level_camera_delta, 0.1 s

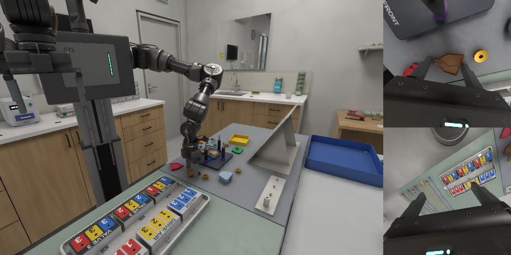R -342 78 423, 0 100 0, 80 0 60, 110. L -11 454 691, 0 100 0, 40 0 -92, 73. Camera 465, -1 33 94, 100 3 0

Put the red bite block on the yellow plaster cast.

R500500500 L500490501500501500500
